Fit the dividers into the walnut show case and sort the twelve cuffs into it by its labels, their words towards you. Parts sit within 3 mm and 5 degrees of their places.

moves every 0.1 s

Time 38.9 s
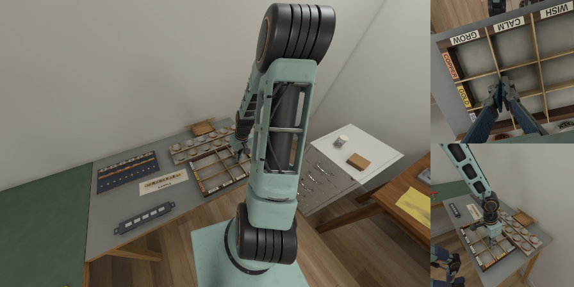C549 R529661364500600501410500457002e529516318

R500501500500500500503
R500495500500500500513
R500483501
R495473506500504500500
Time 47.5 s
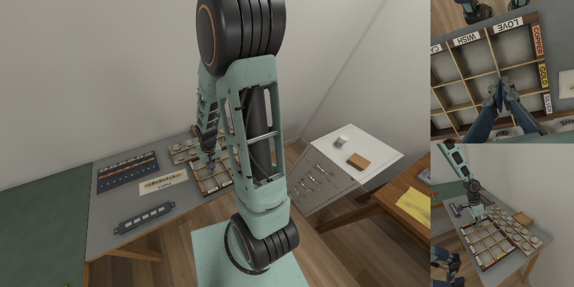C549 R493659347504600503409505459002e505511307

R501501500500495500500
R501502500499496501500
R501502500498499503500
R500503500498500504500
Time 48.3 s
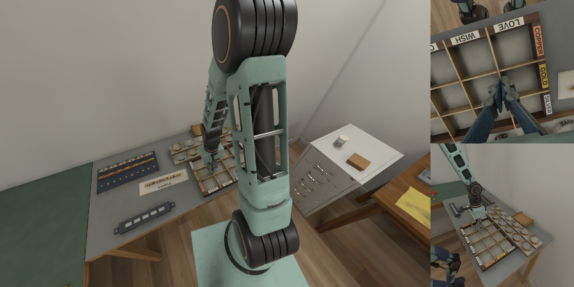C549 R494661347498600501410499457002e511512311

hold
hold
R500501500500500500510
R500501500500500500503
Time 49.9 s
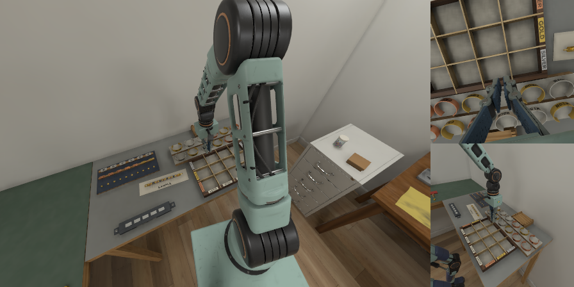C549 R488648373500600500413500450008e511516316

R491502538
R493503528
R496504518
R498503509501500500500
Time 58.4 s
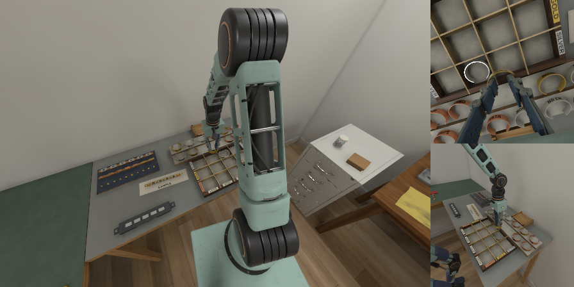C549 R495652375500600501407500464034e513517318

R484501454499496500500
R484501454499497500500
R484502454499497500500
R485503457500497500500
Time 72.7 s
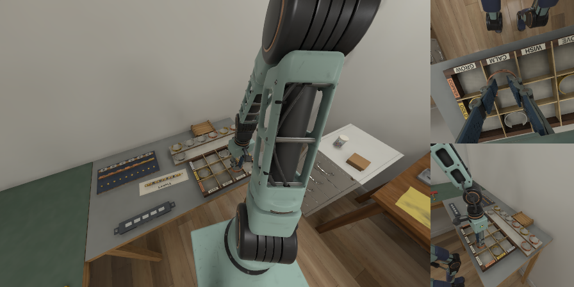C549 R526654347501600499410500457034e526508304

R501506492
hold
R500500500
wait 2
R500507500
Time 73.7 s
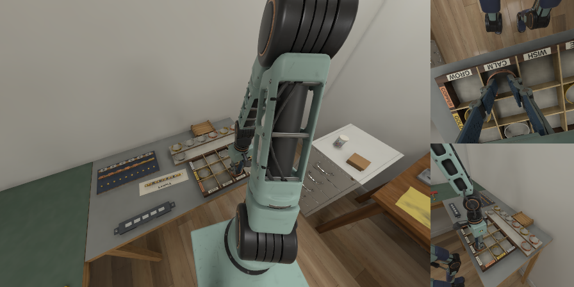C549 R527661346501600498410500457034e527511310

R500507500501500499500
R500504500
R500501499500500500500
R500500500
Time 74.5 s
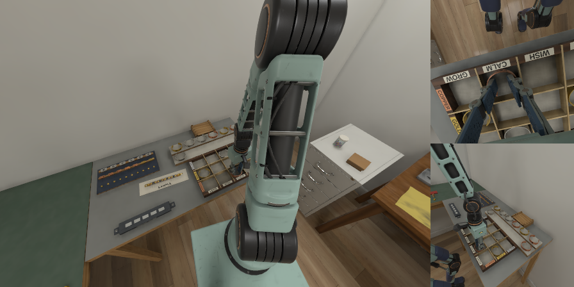C549 R526663346501600499410501457034e526512312

R500500500500500500490
R500500500500500500490
R500500500500500500482
hold
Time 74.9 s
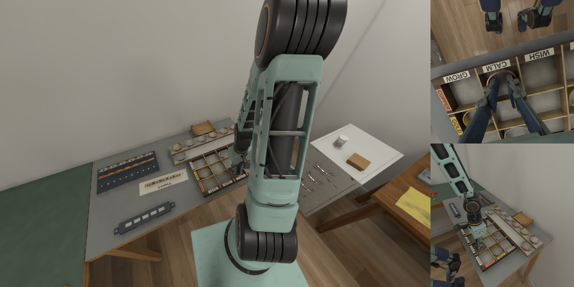C549 R526663346501600499410501457019e526512312

hold
hold
hold
R500494500
R500484501
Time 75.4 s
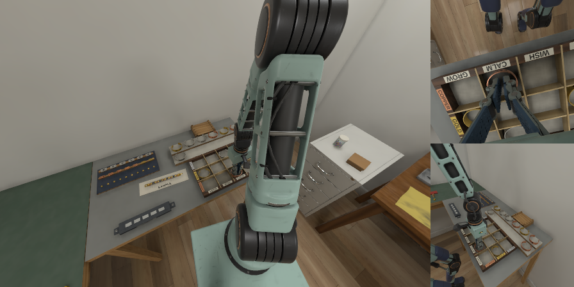C549 R526662346501600499410501457008e526512311

R501475508
R503469521500498500500
R505473533500497500500
R508483544500496500500
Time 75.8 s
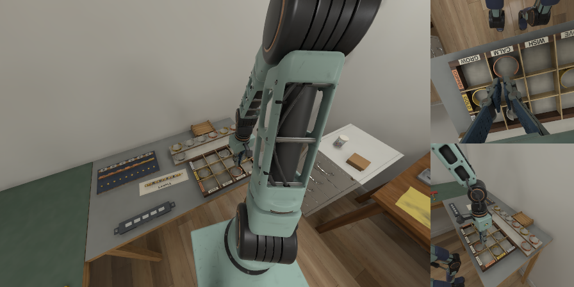C549 R528650355501600500411501455008e527508304

R509494549500496501500
R509498553500496501500
R509500553501496500500
R508500551501496500500
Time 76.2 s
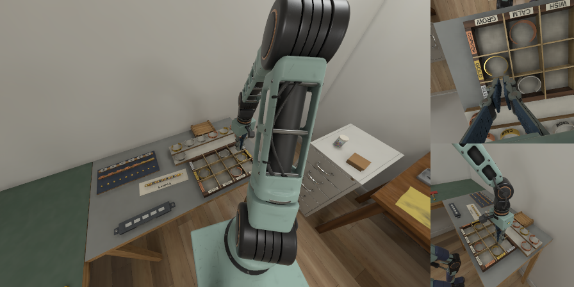C549 R532648377500600499414500450008e530515316

R509500551501496500500
R509500552501496500500
R508501550501496500500
R508501547
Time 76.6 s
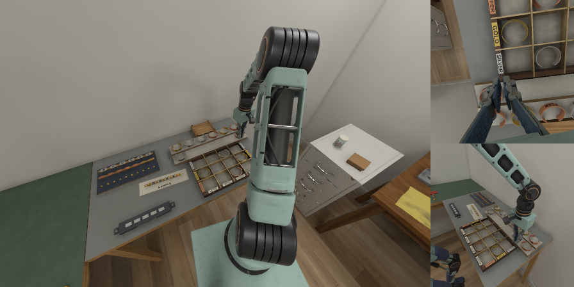C549 R536648399500600499417499444008e533526329

R507502538
R505504526
R503503516
R501501507
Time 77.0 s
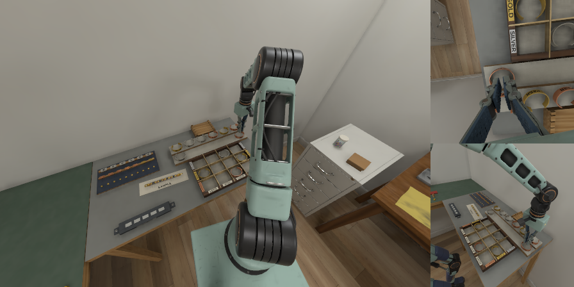C549 R538649411500600499417500444008e534535336

hold
hold
R499508500
R499516501501501500500
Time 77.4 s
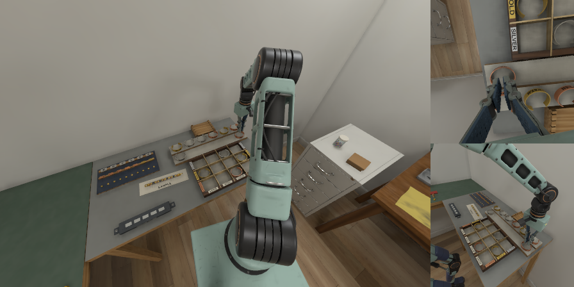C549 R538650412500600500417500444008e534535337

R499519501
R500516500
R500513499
R500509500500500500528
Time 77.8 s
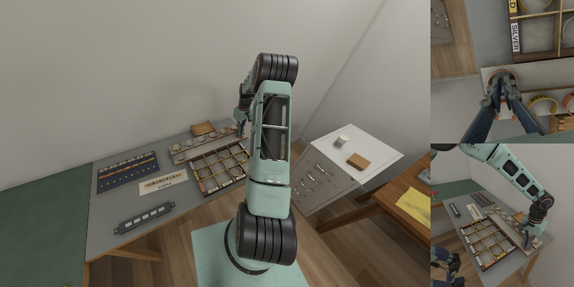C549 R538658412500600500417500445008e534539339

hold
R500501500
hold
hold
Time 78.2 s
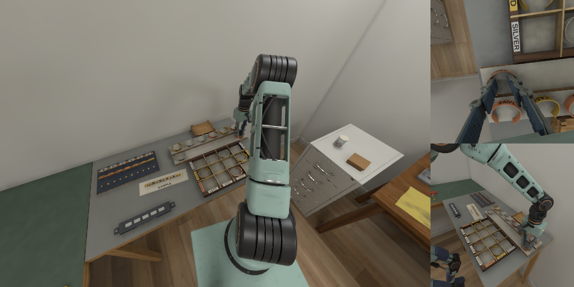C549 R538659412500600500417500445033e534539339

hold
hold
hold
R500490498
R501481493
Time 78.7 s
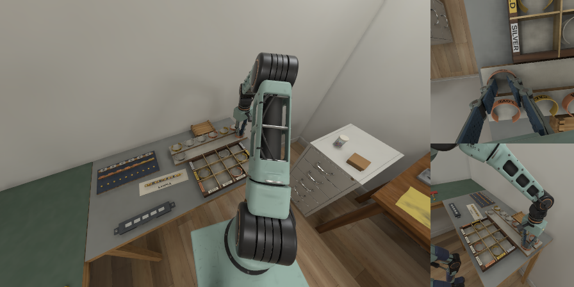C549 R538656411500600500417500445033e534538338

R502480478501501500500
R504487462500503500500
R506494453500504500500
R506499450500504500500
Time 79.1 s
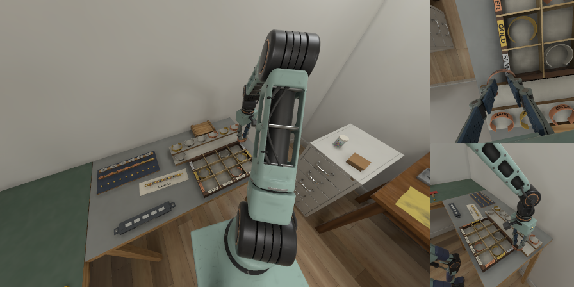C549 R540652394500600502414501448033e534526328

R506500448499504500500
R505501447499504500500
R505501448499504500500
R506501449499504500500
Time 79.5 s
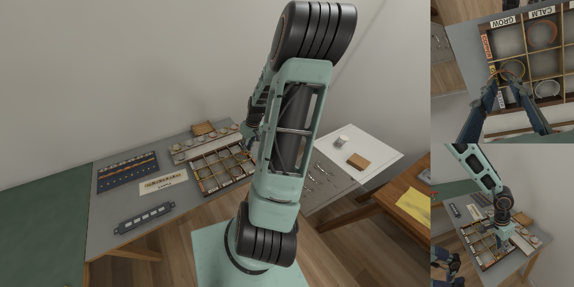C549 R542652371501600502411501454033e534515316

R506503453499504500500
R505505458499503500500
R503507470
R501508482
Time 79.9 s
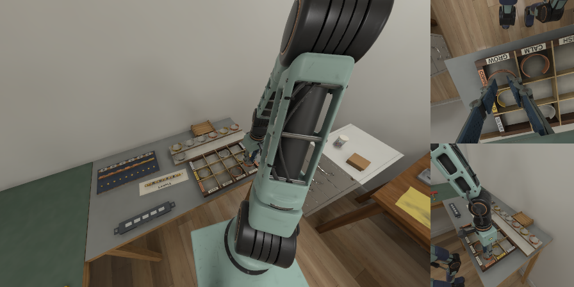C549 R544654356501600502410501457033e534510308

R501506492
R501502498499500500500
hold
hold
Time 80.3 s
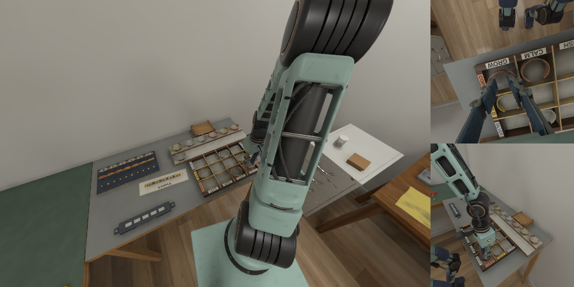C549 R544655354501600501410501457033e535511308

R500507500499500500500
R500513500
R500514501
R500512500
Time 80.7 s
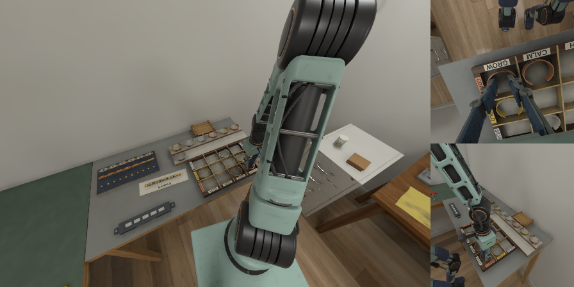C549 R544660354501600500410500457033e535513312

R500509500
R500506500
R500503500
hold
hold
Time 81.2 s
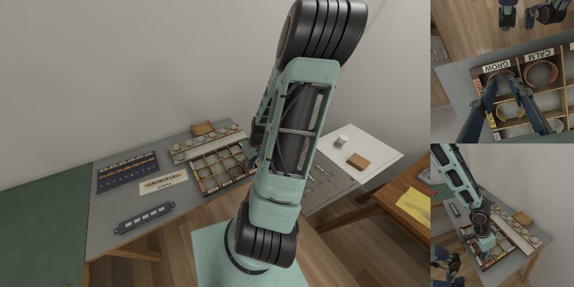C549 R544663354501600500410501457033e536515314

R500501500500500500490
R500501500500500500490
R500500500500500500490
R500500500500500500482
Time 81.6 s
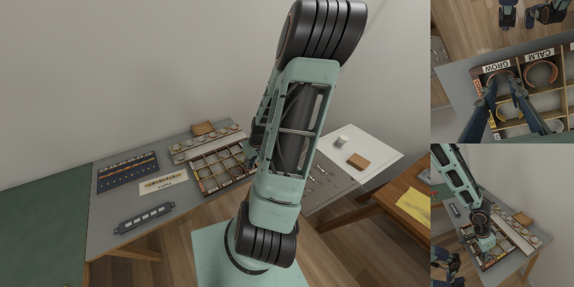C549 R544663354501600500410501457024e536515314

hold
hold
hold
hold
R500494500
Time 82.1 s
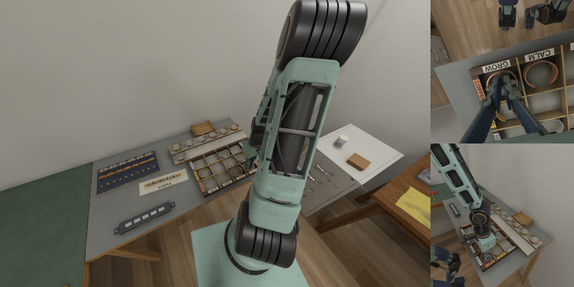C549 R544663354501600500410501457008e536515315

R500484501
R499473506500501500500
R497466514
R495468525500502500500
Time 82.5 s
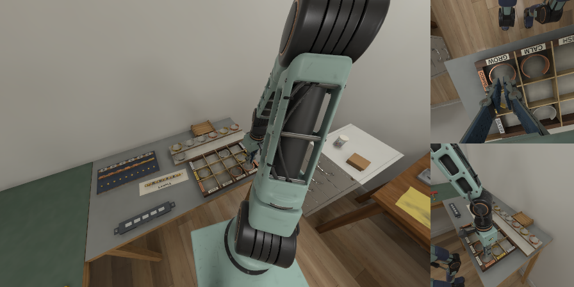C549 R543652357501600500409501458008e534510308

R493476537500503500500
R492487546499503500500
R491496550499503500500
R491500551500504500500
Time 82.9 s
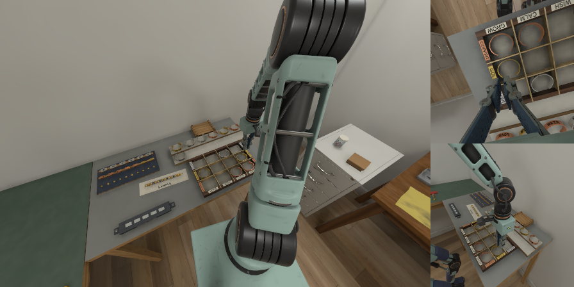C549 R540645376501600499408500462008e532514314

R491500550501504500500
R492500550501504500500
R491500550501503500500
R491501550501503500500
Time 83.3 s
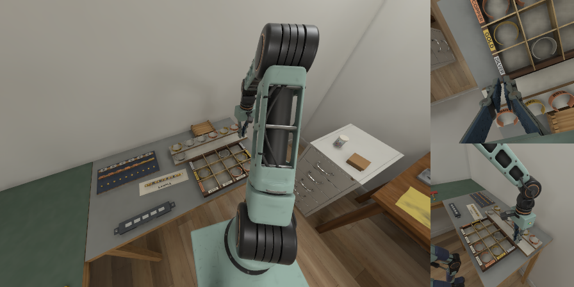C549 R536645398501600499406500467008e530524327

R491500551502503500500
R492501549
R492501544501501500500
R494502535
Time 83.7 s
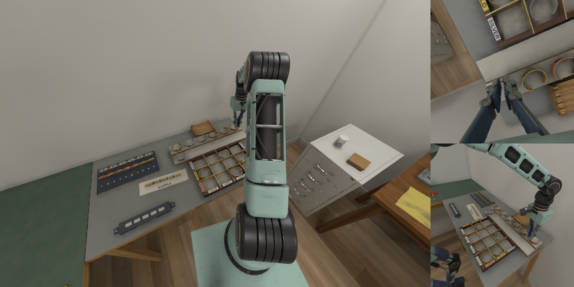C549 R533645419501600499405500470008e529539340

R496503525
R498503515
R499502507
hold
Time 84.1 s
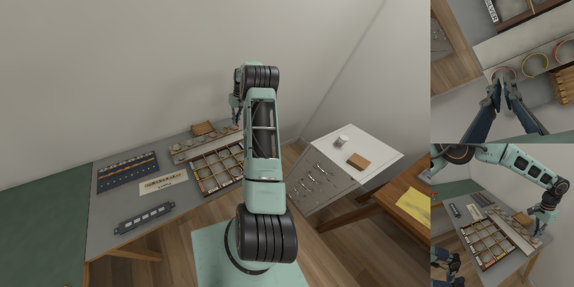C549 R532647426501600499404500471008e528547344

hold
hold
R499508500
R498515499
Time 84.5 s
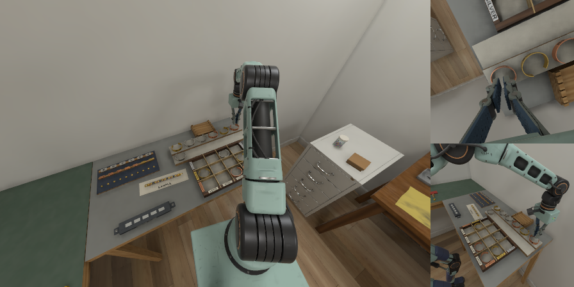C549 R532648426500600500404500470008e528547344

R498518499500501501500
R499516500
R500512500501500500500
R500509500501500500528
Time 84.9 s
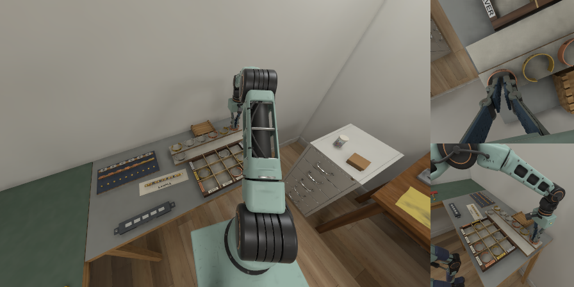C549 R531655426500600500404500471008e528549345

R500505500
hold
hold
hold
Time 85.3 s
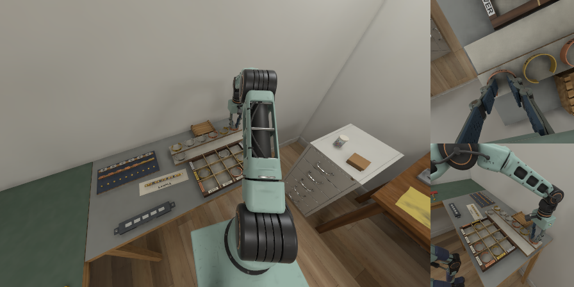C549 R531656426500600501404500471034e528550346

hold
hold
hold
R499489498
R497480493
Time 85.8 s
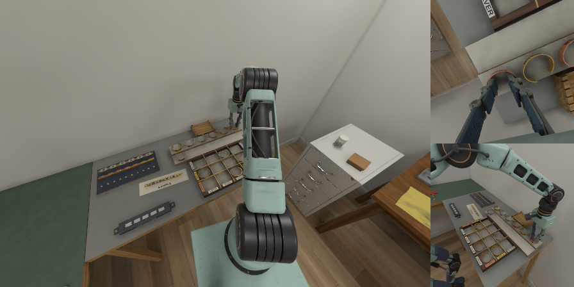C549 R531653425500600501404500471034e528548345

R491481478
R486488463500499500500
R483494455499498500500
R482499452499498500500
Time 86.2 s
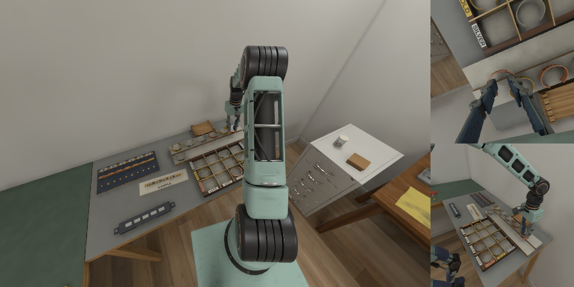C549 R525649412500600501405500470034e526534336

R481502452499498500500
R480502450499497500500
R481502450
R481503452499498500500
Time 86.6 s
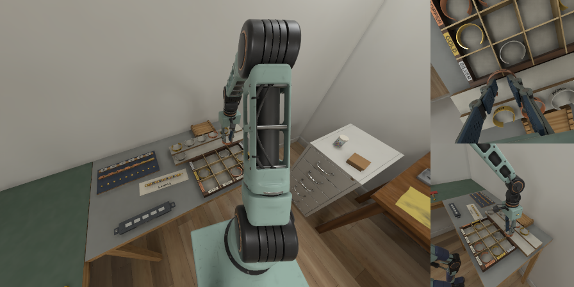C549 R516650388500600501406500466034e522521324

R481503452499497500500
R481502452
R481502451499498500500
R481502452499497500500
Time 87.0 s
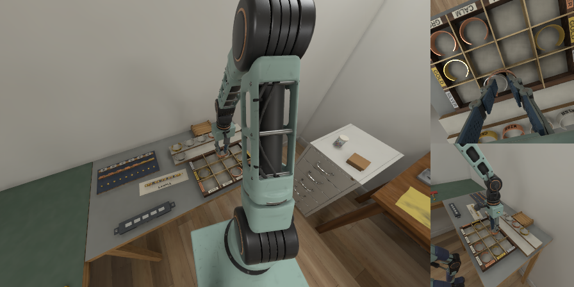C549 R507651367500600501407500463034e518513313

R481502451499497500500
R481502451499498500500
R481502452499498500500
R482503453499498500500
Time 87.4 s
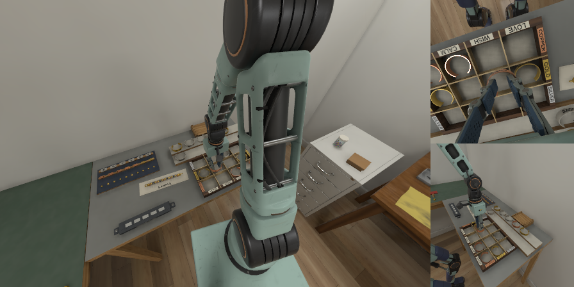C549 R498652345500600501409501459034e514508303

R483504456499498500500
R485505461
R489507473
R493509483
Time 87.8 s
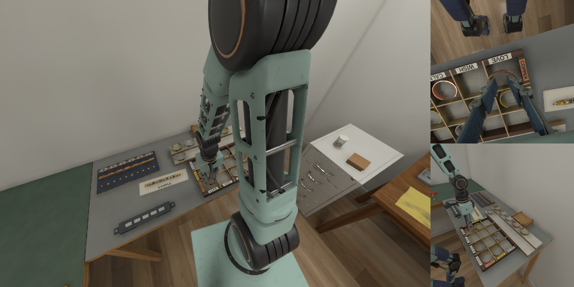C549 R492655331500600501409501458034e510505296

R497506493
R499502498
hold
R500500500
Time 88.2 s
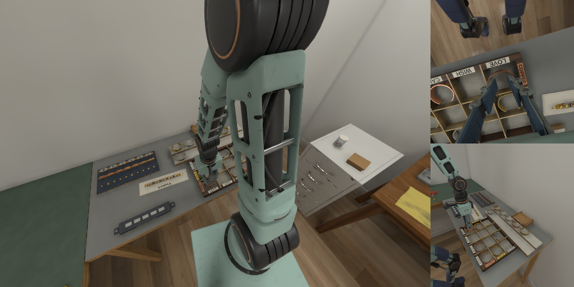C549 R492656329500600500409500458034e509506297

hold
hold
R500506499
R499513499499500501500
R499514499
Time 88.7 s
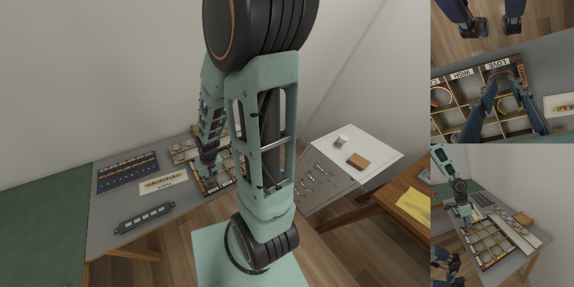C549 R492658329500600500409499458034e509507300

R500512500
R500509499
R499507500
R500504500
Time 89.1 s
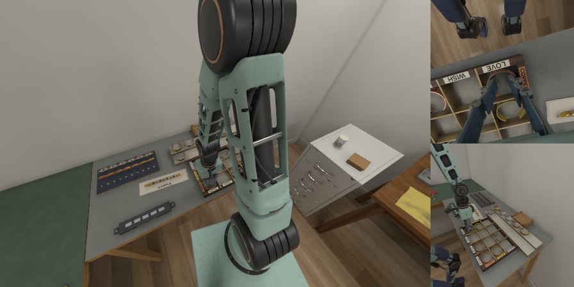C549 R491663329499600499409499458034e506510305

hold
hold
R500500500500500500490
R500500500500500500490
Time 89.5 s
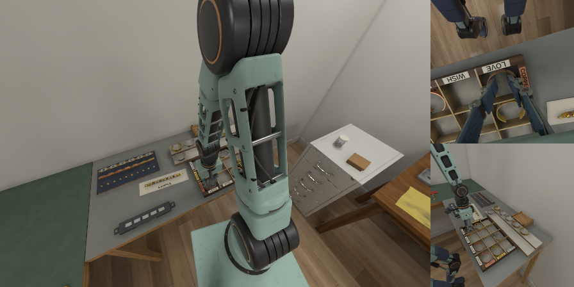C549 R491663329499600499409499458034e506510305

R500500500500500500490
R500500500500500500480
hold
hold
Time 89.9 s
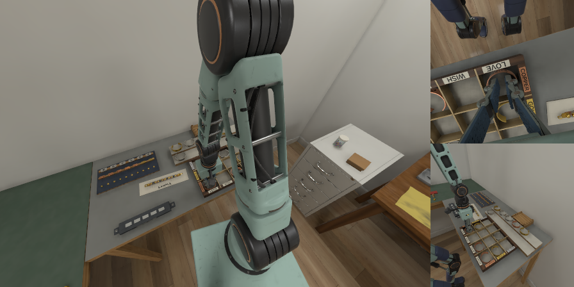C549 R491663329499600499409499458008e506510305

hold
hold
R500494500
R499483501
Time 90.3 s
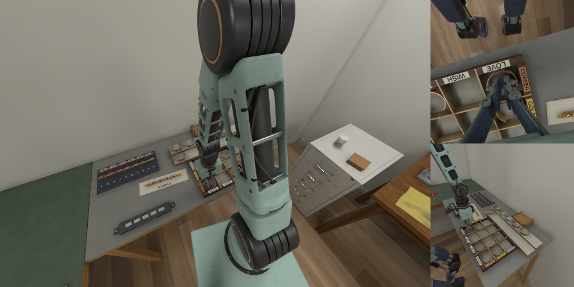C549 R491662329499600499409499458008e507509304

R494473506
R484468516500501500500
R474473526
R466484533500501499500
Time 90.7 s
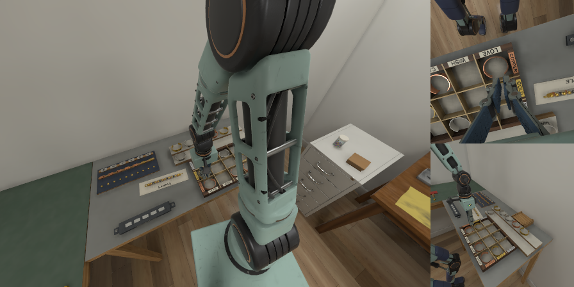C548 R485650336499600500409499459008e509505296

R462495536500502499500
R460499538
R461500539501502500500
R461500538
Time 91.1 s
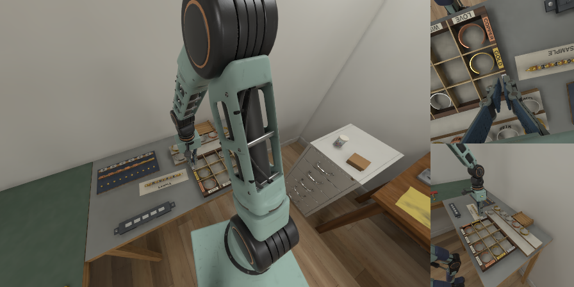C549 R468648352501600499408500462008e501512306

R463500536501501501500
R465501534
R471503528
R479504520
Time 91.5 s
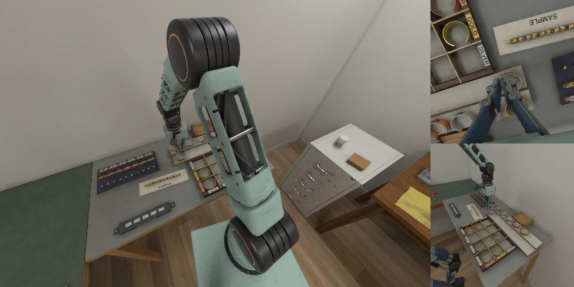C549 R453649367500600500407500463008e493520315

R489503511
R495501505
hold
R500500500
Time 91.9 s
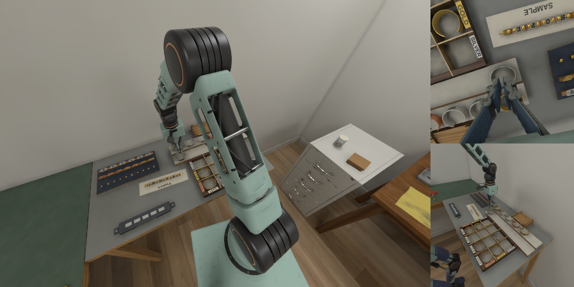C549 R450649370500600500407500462008e491523317

hold
hold
R500508499500501500500
R499516498
